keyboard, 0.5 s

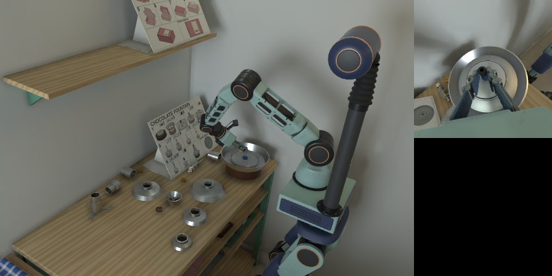R 239 979 1621, 67 65 36, 47 0 -88, 22. Base. Camera 1897, 3 50 87, 100 -6 0

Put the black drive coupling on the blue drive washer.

> d1 f7 w2 e1 x12
